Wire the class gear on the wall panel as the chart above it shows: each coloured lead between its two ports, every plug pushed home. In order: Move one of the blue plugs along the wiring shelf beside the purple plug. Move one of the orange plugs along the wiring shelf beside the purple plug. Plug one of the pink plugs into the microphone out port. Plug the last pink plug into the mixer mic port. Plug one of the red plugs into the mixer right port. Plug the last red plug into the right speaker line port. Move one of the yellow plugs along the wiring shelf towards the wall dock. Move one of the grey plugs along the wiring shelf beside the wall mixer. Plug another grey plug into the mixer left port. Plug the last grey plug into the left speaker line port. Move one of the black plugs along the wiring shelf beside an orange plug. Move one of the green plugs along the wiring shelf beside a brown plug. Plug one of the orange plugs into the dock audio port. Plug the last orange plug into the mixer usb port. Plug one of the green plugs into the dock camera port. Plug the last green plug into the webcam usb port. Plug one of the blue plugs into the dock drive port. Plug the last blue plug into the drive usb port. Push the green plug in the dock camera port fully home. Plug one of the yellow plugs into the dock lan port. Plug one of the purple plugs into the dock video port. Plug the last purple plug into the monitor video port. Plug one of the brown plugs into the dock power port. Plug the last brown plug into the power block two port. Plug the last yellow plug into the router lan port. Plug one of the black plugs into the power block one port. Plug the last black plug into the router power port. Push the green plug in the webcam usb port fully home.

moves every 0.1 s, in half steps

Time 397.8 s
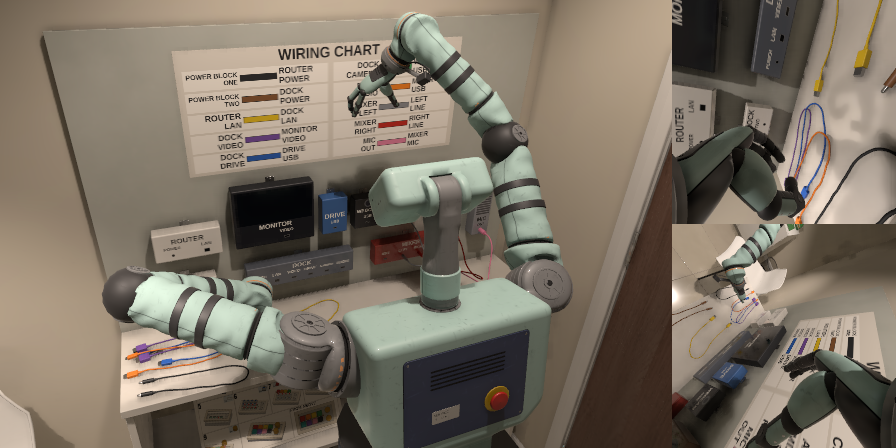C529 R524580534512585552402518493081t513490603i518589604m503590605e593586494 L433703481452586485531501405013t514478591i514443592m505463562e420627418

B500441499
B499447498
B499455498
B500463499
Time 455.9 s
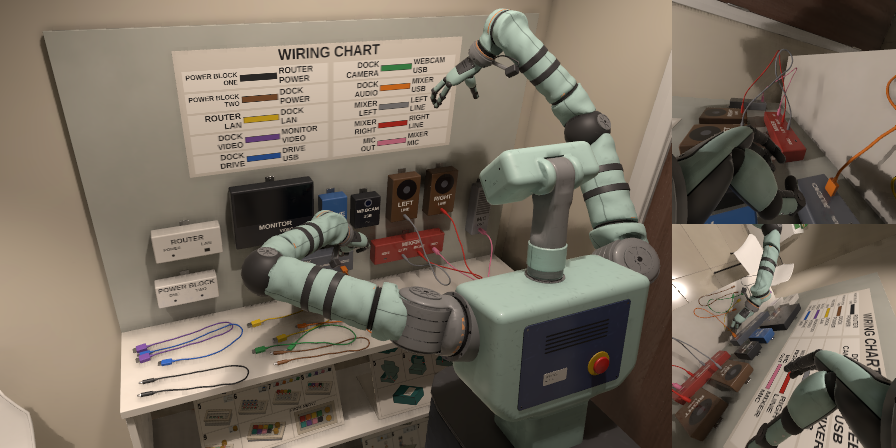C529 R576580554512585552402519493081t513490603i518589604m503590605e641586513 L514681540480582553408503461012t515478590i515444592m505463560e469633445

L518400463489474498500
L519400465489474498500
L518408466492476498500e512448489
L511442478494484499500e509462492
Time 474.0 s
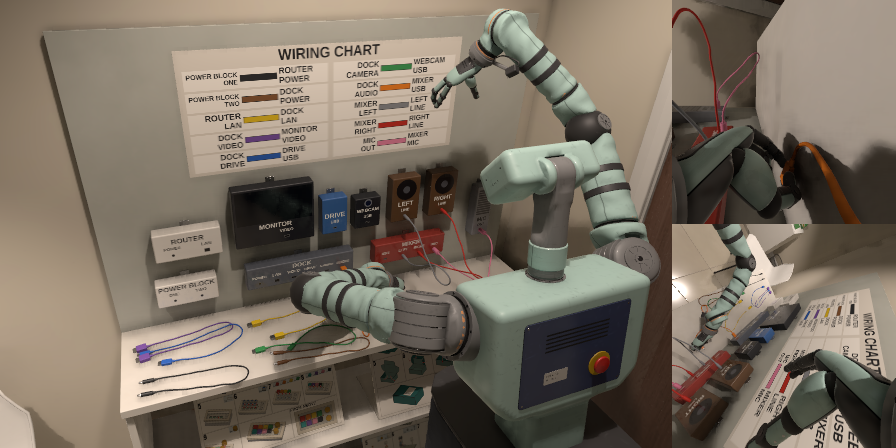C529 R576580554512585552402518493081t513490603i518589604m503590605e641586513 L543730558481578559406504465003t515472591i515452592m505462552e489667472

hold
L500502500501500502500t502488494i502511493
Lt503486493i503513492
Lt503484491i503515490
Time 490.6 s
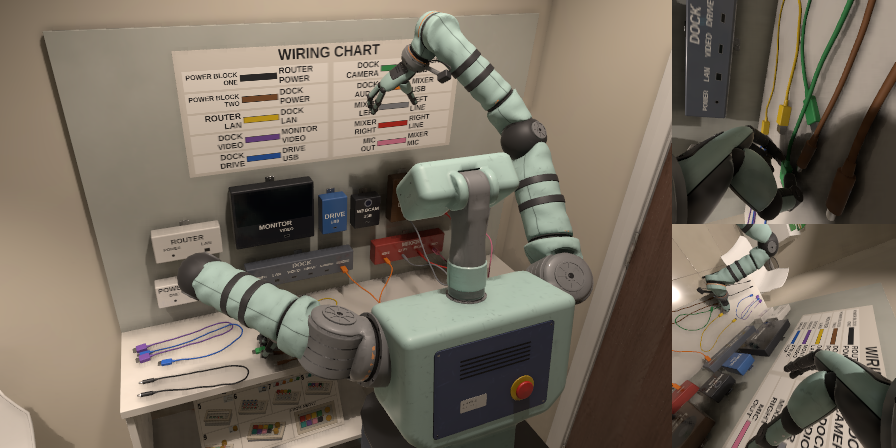C529 R536580539512585552402518492081t513490603i518589604m503590605e601586498 L453731494450586488523500403006t515474590i515450591m505463555e438639447

Lt500495498m500499498
hold
hold
L502486499t500493497i501507496
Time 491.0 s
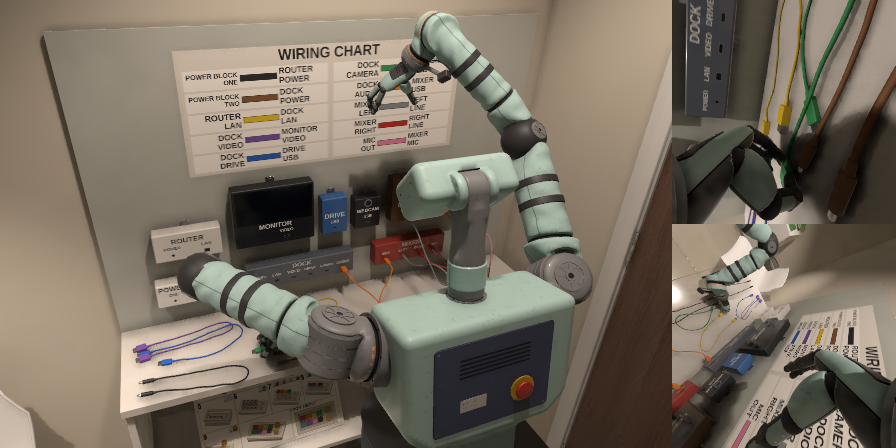C529 R536580539512585552402519492081t513490603i518589604m503590605e601586498 L453731494450586488523500403006t515474590i515450592m505462553e438639447

L502472499t501490496i502509495
L502460499
L503448498t501489496i501510495
L503426498t501490496e500452483
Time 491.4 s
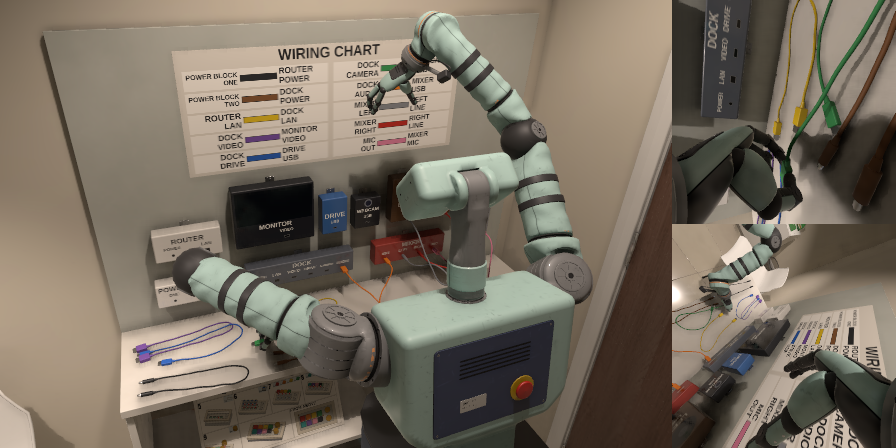C529 R536580540512585552402519492081t513490603i518589604m503590605e601586498 L453723494450586488523500403006t515474590i516450592m505462553e436633444

L502408499t501489495i501511494e497440471
Re497504502 L502396499t502486493i503513492e498436462
L502398499t502484492i503515491
L502436499t502482490i504517489
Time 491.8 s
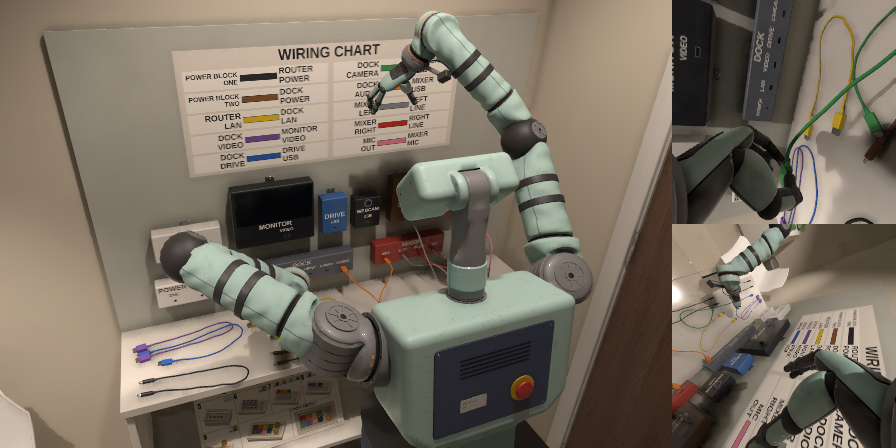C529 R536580539512585552402519492081t513490603i518589604m503590605e601586498 L453705494450586489523500403006t515474591i515450592m505462553e435620435

L502476499t502480489i504518487
Lt502481489
Lt502485492i503514491m500500499
Lt501490495i502510494
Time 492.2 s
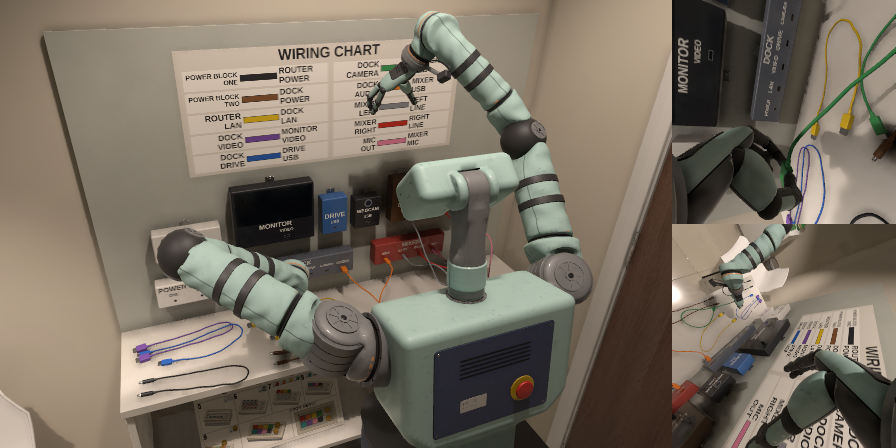C529 R536580540512585552402519492081t513490603i518589604m503590605e601586499 L453700494450586488523500403005t515474591i515450592m505462553e436618434

hold
hold
L504474499499502506500
L506450501498506511500
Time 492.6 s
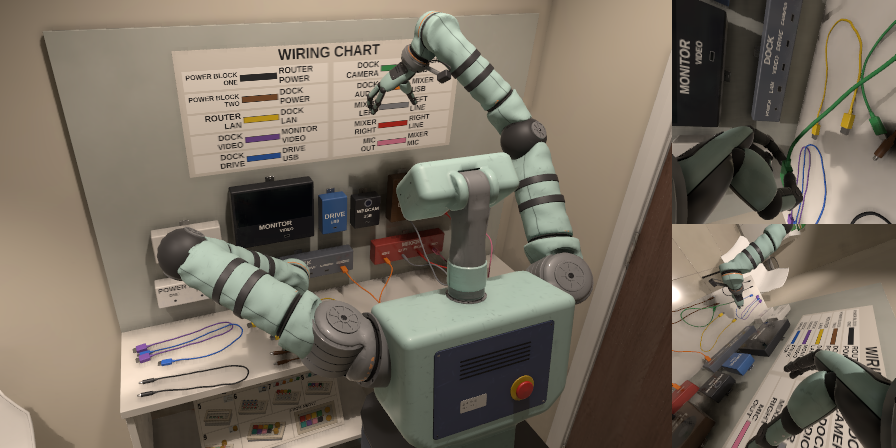C529 R536580539512585552402519492081t513490603i518589604m503590605e601586498 L453699494450586488523500403005t515474590i516450592m505462552e436617434

L507432500499508516500
L510418500496510519500
L512412499496510522500t501489495i501511494e515456490
L510410500498512521500t502486494i502513492e518456488
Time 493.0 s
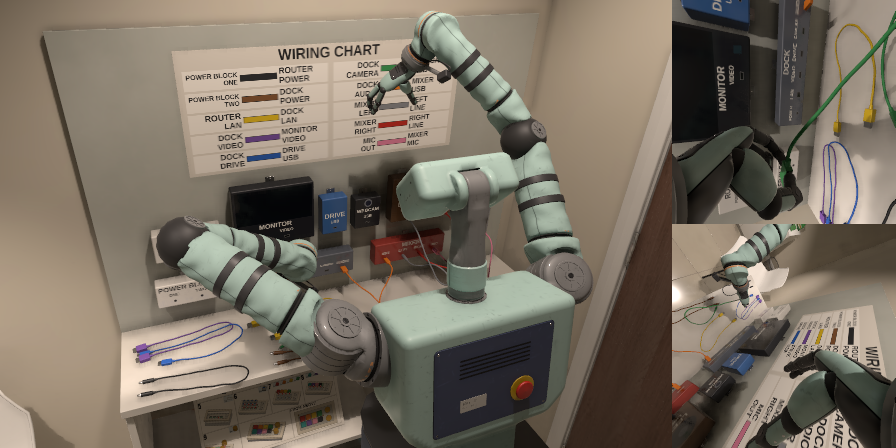C529 R536580539512585552402519492081t513490603i518589604m503590605e601586498 L454681495437577491515501401005t515474590i516450592m505462552e438609431

L511408502498512521500t502484492i502515490e516460484
L511408502498512521500t502485492i503514491
L510410500498514521500t501484492i503515491
L508408502499514520500t501485492i503514491
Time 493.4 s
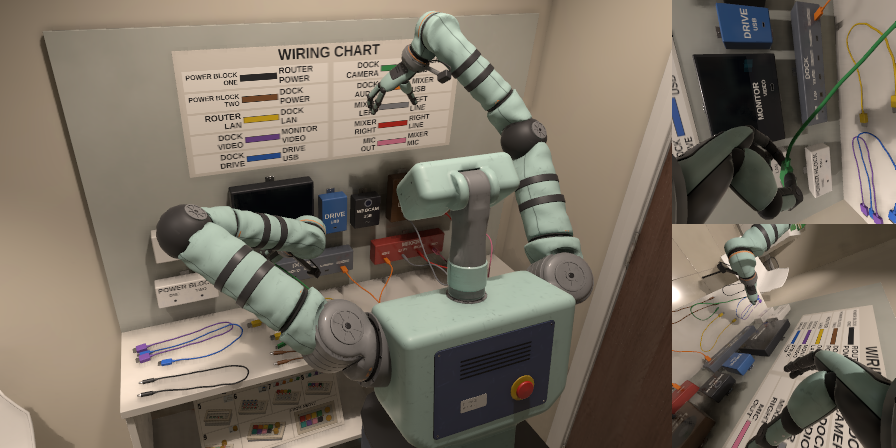C529 R536580540512585552402518492081t513490603i518589604m503590605e601586499 L456661496425566497504501400006t515474591i515450592m505462552e441602426

L508408502500516517500t501484492i503515491
L508408502500518517500t501486493i502513492
L508408502501520516500t502484492i503515491
L508408502503522515500t502482490i503517488
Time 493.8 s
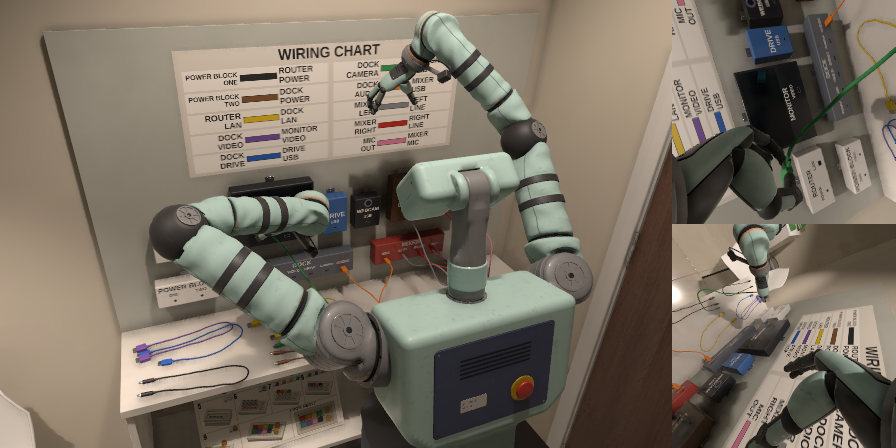C529 R536580539512585552402519492081t513490603i518589604m503590605e601586499 L457643497418557507492501400005t515474591i516450592m505462552e441598418

L508408502501522516500t502480489i503519487
L508408502501520516500t503478487i505520485e502492472
L507410503503520515500e503492473
L506410501504520512500
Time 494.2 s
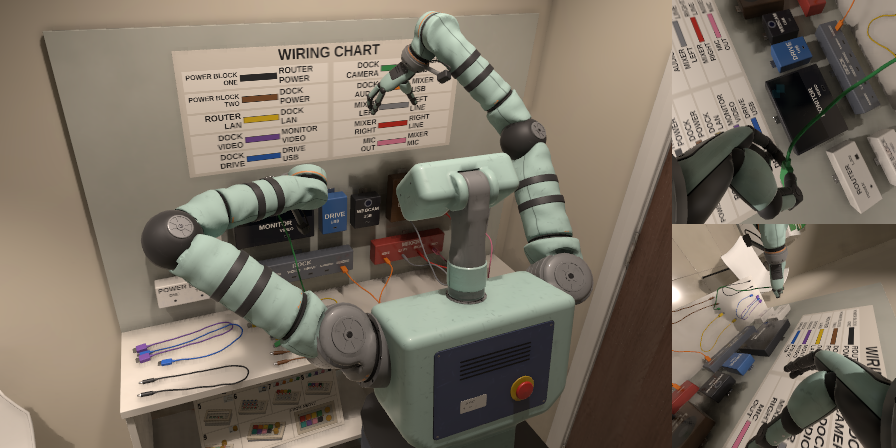C529 R536580539512585552402519492081t513490603i518589604m503590605e601586499 L458623498415548521476500403005t515474591i515450592m505462552e441597410

L503408501504518512500
L500414500504518512500
L502426499505514511500
L499442498503510508500
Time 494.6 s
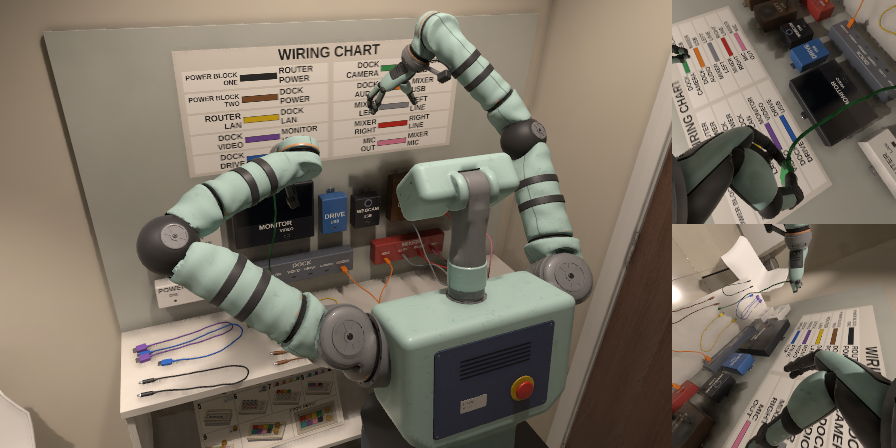C529 R536580539512585552402519492081t513490603i518589604m503590605e601586499 L458603499415539535462500408005t516474591i515450592m505462552e441597407

L484464499501506504500
L467480498
L457488498t501480488i504519487
L457492498t500484491i503515490
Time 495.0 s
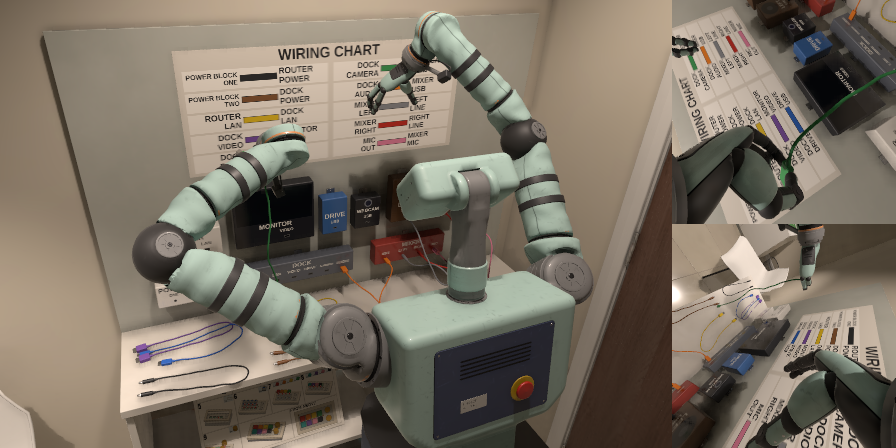C529 R536580540512585552402518492081t513490603i518589604m503590605e601586499 L453597499415538538459499409005t516474591i515450592m505462552e439599404

L459492497t499488494i502511493m500499499
L462490497t500490495i502510494
L460488498t500490495m500500501
L460488498
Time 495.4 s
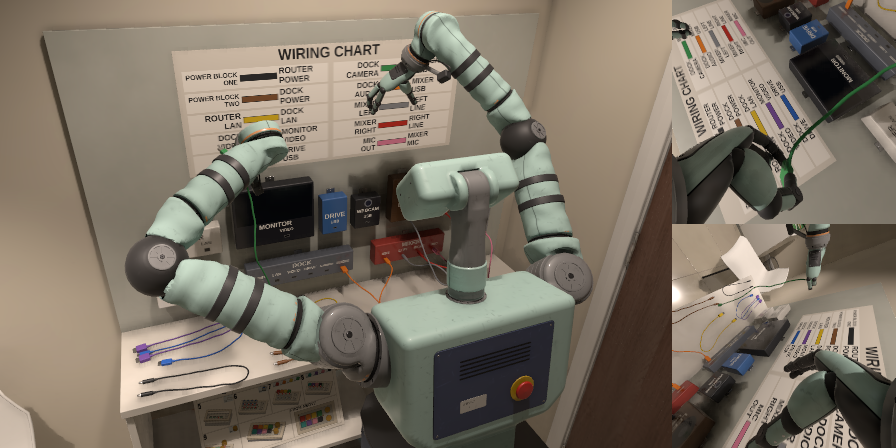C529 R535580539512585552402519492081t513490603i518589604m503590605e601586499 L442596499415538538459499409006t515474591i516450592m505462552e437603401

L460490498
L460490498
L460488498
L463490499501500502500
